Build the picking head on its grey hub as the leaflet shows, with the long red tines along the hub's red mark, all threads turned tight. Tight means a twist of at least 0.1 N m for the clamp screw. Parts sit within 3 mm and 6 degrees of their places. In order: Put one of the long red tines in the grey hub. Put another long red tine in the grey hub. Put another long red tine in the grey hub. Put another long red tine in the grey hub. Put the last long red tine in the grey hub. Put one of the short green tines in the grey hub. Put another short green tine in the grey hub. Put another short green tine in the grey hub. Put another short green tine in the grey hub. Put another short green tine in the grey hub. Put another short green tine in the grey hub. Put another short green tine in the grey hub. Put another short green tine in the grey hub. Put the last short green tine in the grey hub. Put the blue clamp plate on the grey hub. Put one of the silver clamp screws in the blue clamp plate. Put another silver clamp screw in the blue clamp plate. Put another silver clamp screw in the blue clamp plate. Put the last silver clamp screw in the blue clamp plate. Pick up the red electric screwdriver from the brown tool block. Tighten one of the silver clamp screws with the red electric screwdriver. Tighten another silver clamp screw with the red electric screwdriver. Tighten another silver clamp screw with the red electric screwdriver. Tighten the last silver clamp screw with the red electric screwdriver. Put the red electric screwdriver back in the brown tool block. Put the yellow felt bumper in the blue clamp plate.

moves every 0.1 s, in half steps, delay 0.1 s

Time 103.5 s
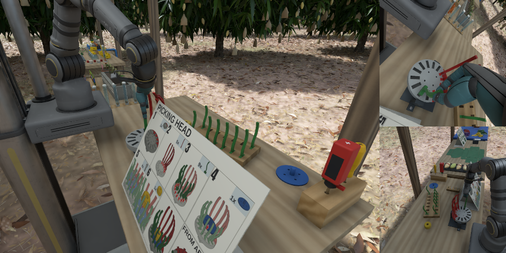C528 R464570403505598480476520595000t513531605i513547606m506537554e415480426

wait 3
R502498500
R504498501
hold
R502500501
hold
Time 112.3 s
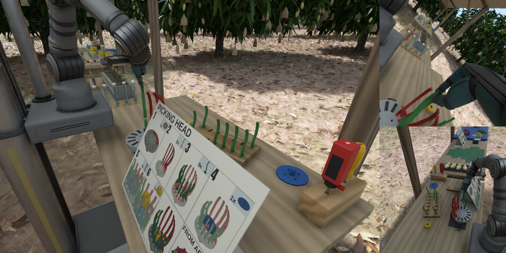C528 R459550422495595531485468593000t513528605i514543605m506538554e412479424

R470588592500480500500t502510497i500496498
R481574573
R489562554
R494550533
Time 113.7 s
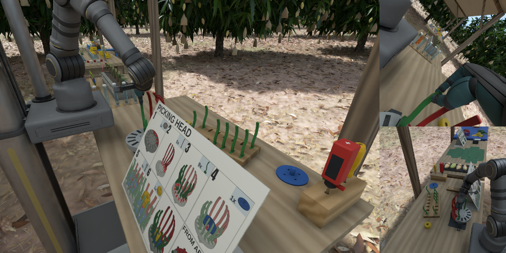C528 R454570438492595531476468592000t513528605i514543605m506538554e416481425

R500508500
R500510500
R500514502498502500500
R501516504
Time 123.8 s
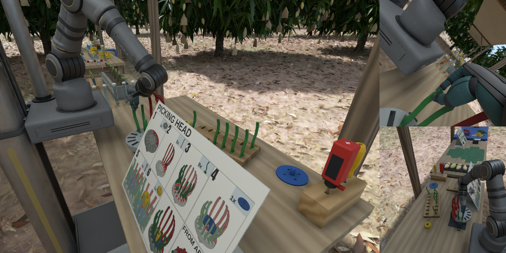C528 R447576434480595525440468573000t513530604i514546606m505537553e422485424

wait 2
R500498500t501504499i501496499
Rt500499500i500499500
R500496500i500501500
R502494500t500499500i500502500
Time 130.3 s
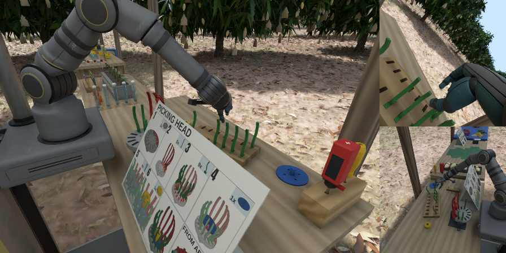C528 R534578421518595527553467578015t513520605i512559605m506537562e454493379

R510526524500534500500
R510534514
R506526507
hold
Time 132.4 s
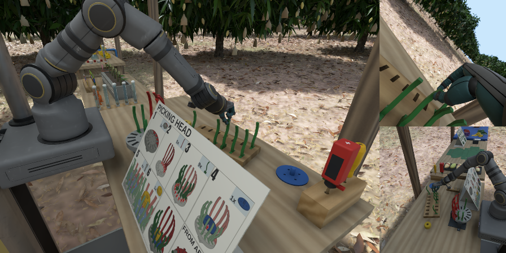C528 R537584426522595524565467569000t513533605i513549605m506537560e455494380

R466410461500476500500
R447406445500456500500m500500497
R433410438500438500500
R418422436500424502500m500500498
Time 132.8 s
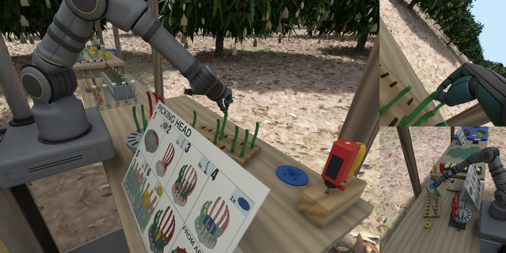C528 R530568419519594527552467579000t513533604i513549605m506537557e446487379

R410432438499420502500
R400448447499418502500m500500498
R392460455499416502500
R385474467500416502500
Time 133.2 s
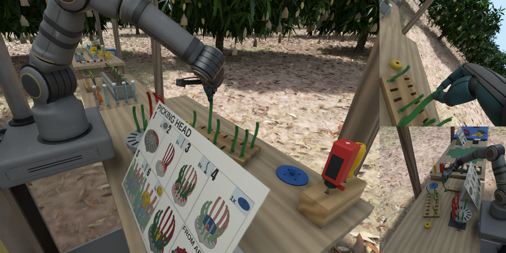C528 R514557409505595532511468594000t513533604i513549605m506537555e443485376

R381484476500416502500
R377494488500416502500
R376502498500414502500
R377510510500414502500
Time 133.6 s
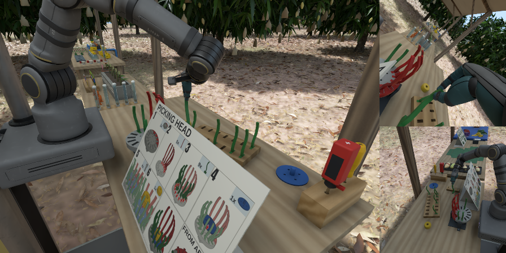C528 R493555405489595529466469589000t513533604i513549605m506537554e441483377

R378514522500414502500
R377518535500416502500
R376518550500420502500
R376522564500434500500
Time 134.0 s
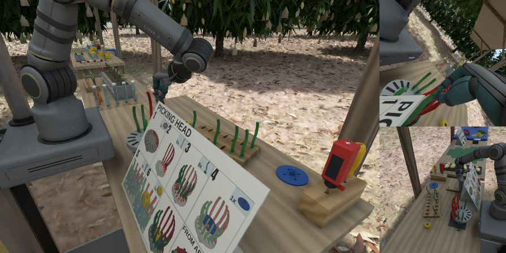C528 R471557409476595520428468562000t513533604i513549605m506537554e437480382

R376524574500450500500
R389528573500472500500
R406530569
R430532557
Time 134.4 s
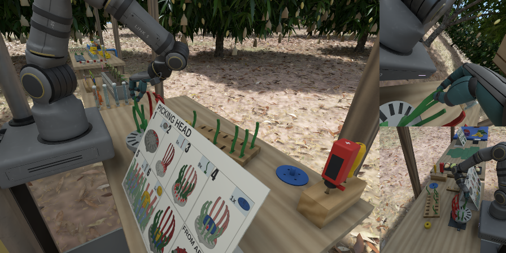C528 R451561420472595512414469540000t513533604i513549605m506537554e430476388

R449534544
R471534526
R487532514
hold
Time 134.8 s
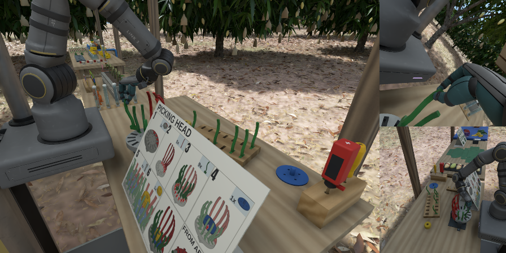C528 R442567427471595512414469539000t513533604i513549605m506537554e431477389

R500510500
hold
hold
hold
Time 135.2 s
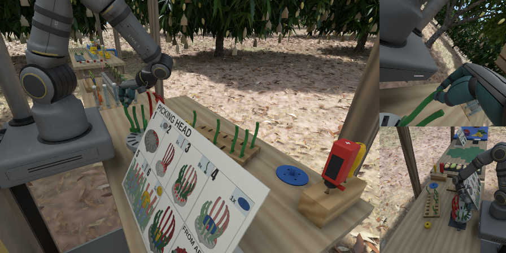C528 R442569428471595513414468539000t513533604i513549605m506537554e432477389

hold
hold
R500504500500498500500
R500508498500496500500
R500512498
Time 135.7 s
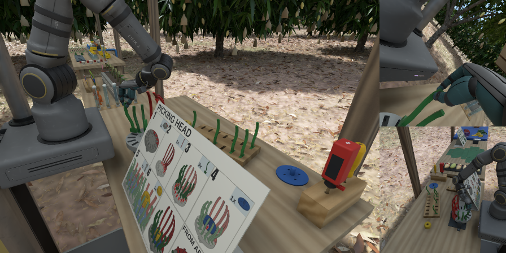C528 R442570428471595512413469539000t513533604i513549605m506537554e432477389

R501510498
R502510500
R502510500
R504514499501500504500
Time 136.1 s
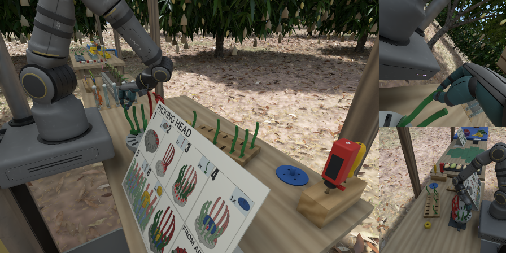C528 R442572427471595512413468538000t513533604i513549605m506537554e434478389

R506516499501500506500
R508518498502500508500
R508516498501500506500
R506512499
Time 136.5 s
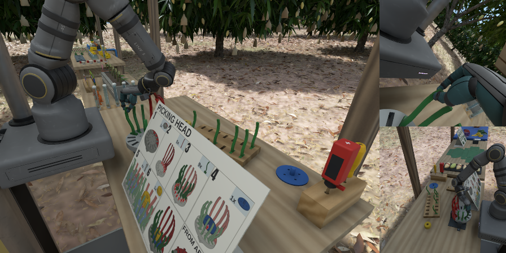C528 R443575427467594513414465538000t513533604i513549605m506537554e439481388

hold
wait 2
R502498500t501503499i501496499
R502496500t500499500i500499500
Ri500501500
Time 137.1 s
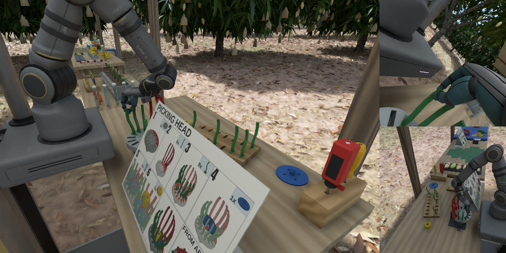C528 R443576427467593513414464538000t513533605i513549606m506537554e440481388

R504494499t500499500i500502500
R505484497t500499500i500503500
R511468495t500498500i499503500
R522452497t500490500i499508500m500499502
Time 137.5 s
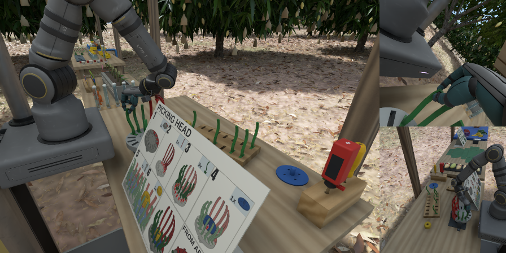C528 R444574427467593513414464538001t513531605i513552606m506537554e438480388

R538438497500502502500t500490500m500500504
R568428499500510502500i500504500m500500503
R595420501500522500500t500496500
R618422501500540500500m500500502
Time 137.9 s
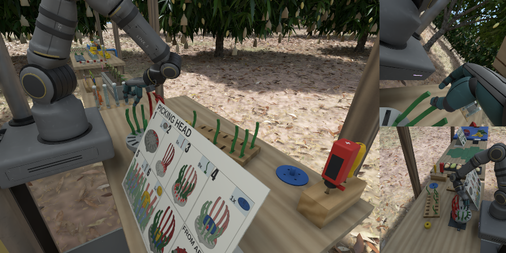C528 R451563427467593514416464540013t512522605i512559606m506537557e436479388

R632428500500556500500
R642442497500570500500
R647456496500578498500m499500502
R651478495500582498500
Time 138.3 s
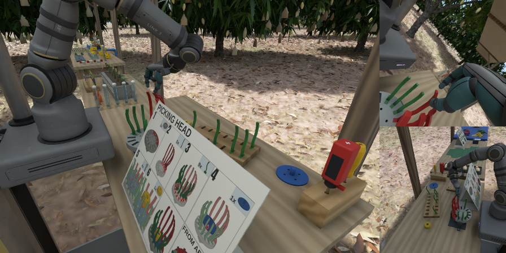C528 R474551427474594524433465565014t512521605i513559606m506537559e439481384

R653498494500584498500m500500502
R653520493500584498500m500500502
R650536491500584498500
R650548489500584498500
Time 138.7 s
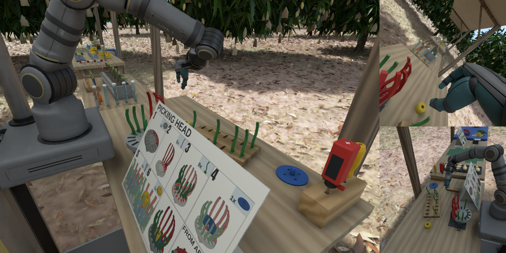C528 R500551426488594532471466589014t512521605i513559606m505536561e446486381

R648554492498586499500m500500501
R646558492498586499500
R643560495498586499500
R643562495498584499500
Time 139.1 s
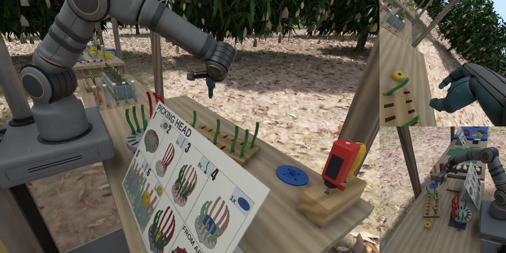C528 R526560425505594533517467593014t512521605i513559606m505536562e452492380

R641564495498580499500
R637568496498568499500
R627570497498554499500
R607566500498536499500
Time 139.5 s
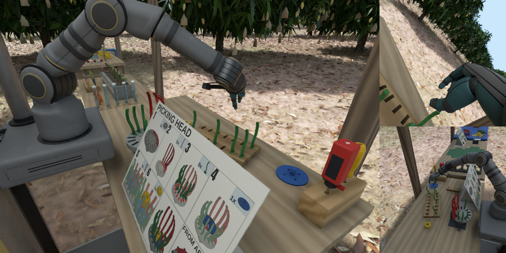C528 R550571424518595527555467577014t512521605i513559606m505536562e461502384

R585562503500522498500
R555554505
R531546507
R512530505
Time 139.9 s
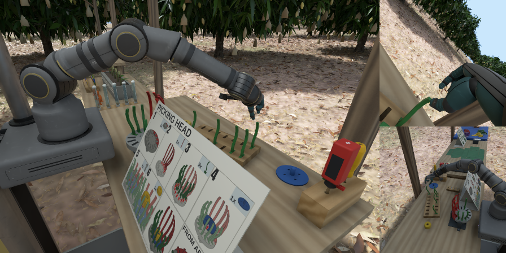C528 R564581425521595524564468570014t512521605i513559606m505536562e468515387

hold
hold
hold
R502510500t500504500i500495500
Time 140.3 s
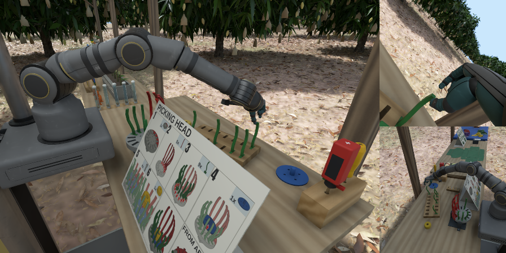C528 R565583425522594524564467569014t512521605i513559606m505536562e468517387

R504518501498502500500t500506500i500493500
R505526505i500493500
R506526507t500506500i501493500
R503522505t500505500i501493500
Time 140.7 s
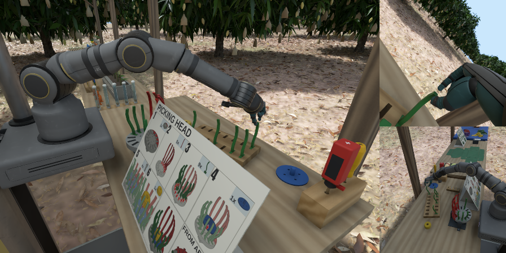C528 R565587426522595523565468569006t513526605i513552606m505536562e469520388

R503516503t500505500i501493500
Rt500506500i501493499
Rt500502499i500496499
Rt501506498i501492497m500500499
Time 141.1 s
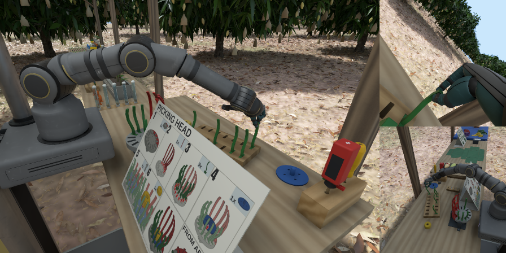C528 R566589426522595523565468569000t513530605i514547606m505536562e469521388

R500498500t501508497i502490496m500500497
R500486500
R500468500m500500497
R498448499m500500497
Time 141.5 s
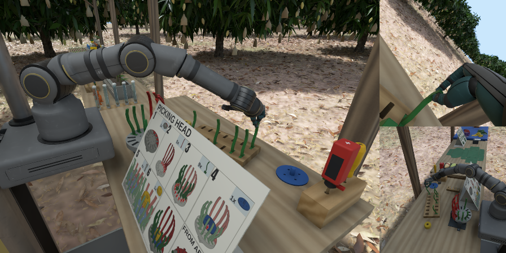C528 R566588426522595523565468569000t513530605i514546606m505536560e469520388

R491430496i501492497
R474406494500498500500
R456386490500496500500m500500497
R438372491500488500500
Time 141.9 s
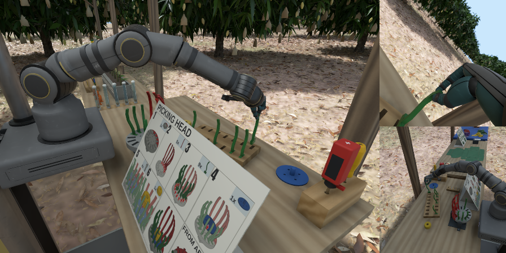C528 R563576426522595523564468569000t513530605i514546606m505536557e465509387

R425368490500478502500
R415368490500462502500
R409372492500450502500m500501499
R402378496500436500500
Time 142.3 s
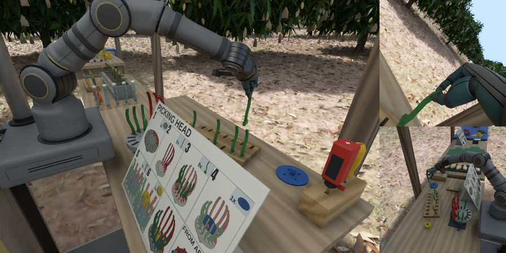C528 R551553424519595526554468578000t513530605i514546606m505537555e454494385

R397384499500428502500
R387394504500422502500
R378402508500420502500
R370416514500420502500
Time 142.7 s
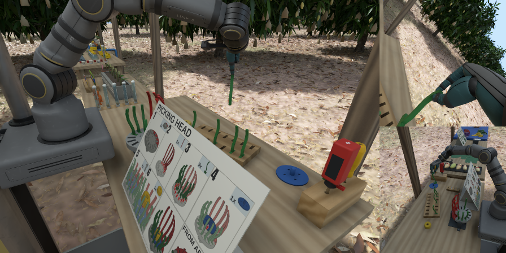C528 R532534424507595532518468593000t513530605i514546606m505537554e449488383

R364426518500420502500
R359442521500420502500
R355454522500420502500
R349472522500420502500
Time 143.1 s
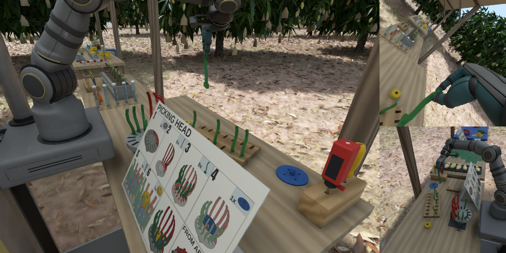C528 R508521427492595531474468591000t513530605i514546606m505537554e443483384

R346488520500420502500
R347510516501420504500
R351528513501418504500
R356554503501418504500t502508497
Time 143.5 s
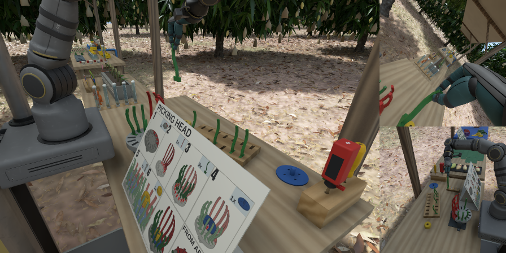C528 R481520430478595524436468570000t513530605i514546606m505537554e434478387

R367574494500420502500
R381596485500420502500
R395608477499424502500
R410620469498430500500
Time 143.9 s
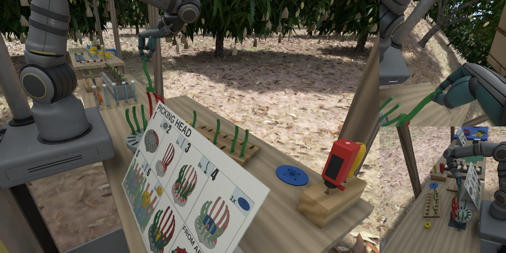C528 R458533429469594512412467534000t513530604i514546606m505537554e428476390

R421626464498442500500
R437620464500456500500
R452610467500470500500
R469590475500482500500
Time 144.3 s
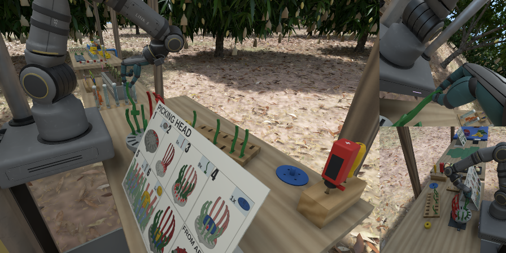C528 R445554423466594500406466503000t513530604i514546606m505537554e431477391

R479574481
R489554488
R494540493
R500524498
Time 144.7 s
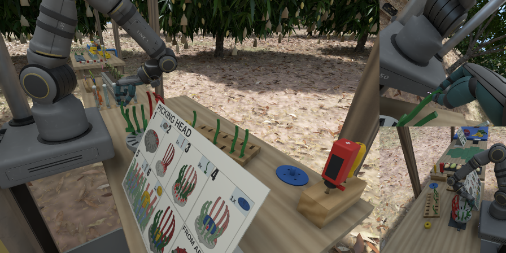C528 R441567420466594498406466498000t513530604i514546606m505537554e436479391

hold
hold
hold
hold
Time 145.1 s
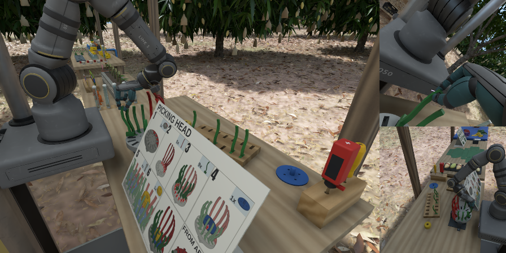C528 R441569420466594498406466498000t513530604i514546606m505537554e437479391

hold
hold
R502498500
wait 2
R505504503500502500500
R505508505500504500500
R505510505
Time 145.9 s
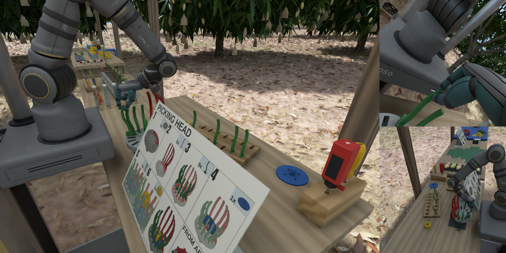C528 R441570420466594499406466498000t513530604i514546606m505537554e437480391

R502510501
R502510500
R502510500
R500514498501500498500
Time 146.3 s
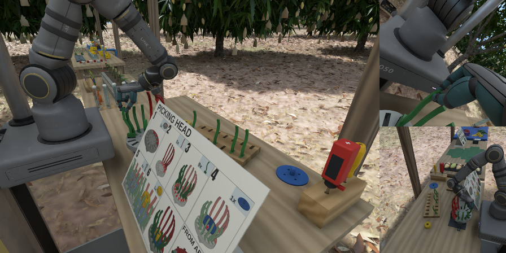C528 R442572420466594499406466500000t513530604i514546606m505537554e439481391

R497516497503500495500e498500507
R495518495503500495500
R495516497503500495500
R498512499
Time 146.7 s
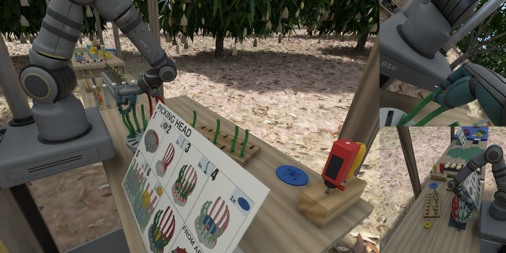C528 R441574420468595500405468499000t513530604i514546606m505537554e439481392

hold
hold
hold
Rt501506498i500494498
R502496500t500502499i500498499
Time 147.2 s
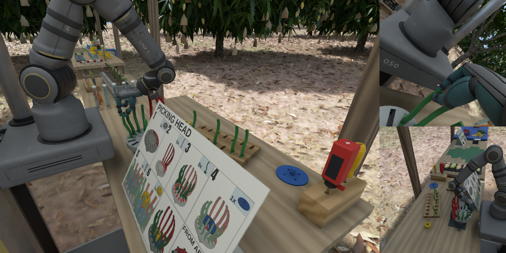C528 R441576420469595501405469499000t513530604i514546606m505537554e439481392

Rt500499500i500501500
R502494500t500499500
R506484499t500498500i500502500
R510470500t500498500i500502500
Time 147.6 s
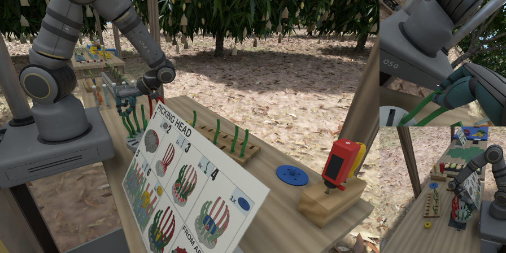C528 R441575420469595501405469499002t513528604i514547606m505537554e438480392

R522454505500502500500t500495500i499507500m500500501
R535446510500506500500t500492500i499511500m500498503
R561444520500520500500t500494500m500498504
R583446527500536502500m500500503
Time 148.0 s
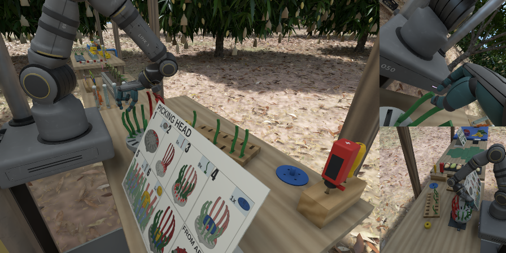C528 R445567421470595501405470501011t513522604i513555606m505536556e435479392

R600440528500556502500m500500502
R603434526500570502500m500500502
R600438522500574500500m500500502
R594454520500570500500m500500502
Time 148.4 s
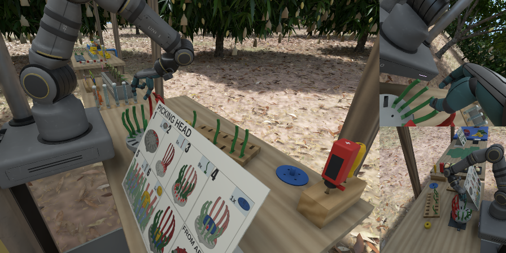C528 R462557426471595511410469532015t513520604i513559606m505536559e438480389

R589490517500564500500m500500502
R583526518502564500500m500500502
R579564519502568500500
R573588521502572500500m500501501
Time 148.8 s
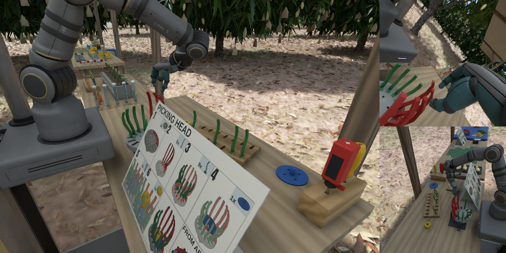C528 R477556430477595521430469564015t513520604i513559606m505536561e443483387

R568596518500566500500m500501501
R563590519500552500500
R553568515500532500500
R543546514500516498500
